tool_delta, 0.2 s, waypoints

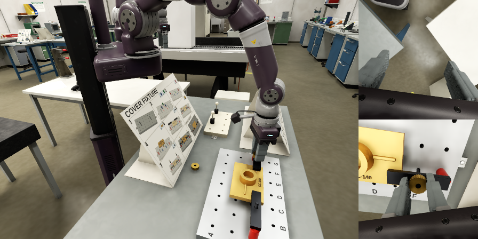R 247 431 507, -1 100 0, 2 0 100, 29. L -107 187 1269, -1 100 0, -35 0 94, 94. Base. Camera 521, -2 49 87, 100 4 0

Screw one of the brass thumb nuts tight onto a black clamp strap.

R499501499500499551490 L500500500500500500500 B500500500
